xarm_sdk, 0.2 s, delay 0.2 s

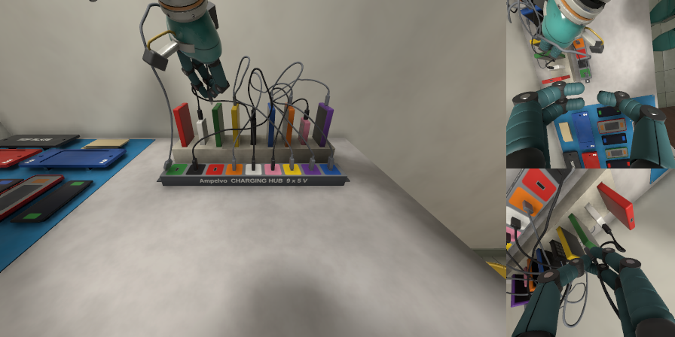R 593 89 199, 64 1 -77, 47 79 40, 0, tips 0 -6 144, 12 7 148, -12 -2 143. L 502 209 323, 1 -27 -96, -96 25 -8, 16, tips 0 17 130, 12 -16 131, -12 -15 130. Base. Head 0 33. Camera 197 0 257, 84 0 -54, 0 -100 0
right.set_servo_cartesian([593.0, 88.6, 199.3, 152.1, 30.0, 134.5])
right.set_gripper_position(0)
right.move_thumb(0.0, -6.3, 144.2)
right.move_index(11.5, 7.1, 147.7)
right.move_middle(-11.5, -2.3, 142.8)
left.set_servo_cartesian([501.6, 208.6, 323.0, -175.1, -14.9, -105.9])
left.set_gripper_position(107)
left.move_thumb(0.0, 17.3, 129.6)
left.move_index(11.5, -16.1, 130.7)
left.move_middle(-11.5, -15.3, 130.0)
base.move(0.0, 0.0, 0.0)
head.move(-0.1, 33.0)

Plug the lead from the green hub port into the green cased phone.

right.set_servo_cartesian([639.2, 86.2, 200.8, 151.5, 27.5, 138.0])
right.move_thumb(0.0, 21.4, 125.4)
right.move_index(11.5, -21.9, 130.6)
right.move_middle(-11.5, -17.6, 133.9)
left.set_servo_cartesian([489.6, 231.7, 338.9, -166.6, -8.1, -146.4])
left.set_gripper_position(108)
left.move_thumb(0.0, 16.8, 129.5)
left.move_index(11.5, -16.5, 130.7)
left.move_middle(-11.5, -15.4, 130.7)
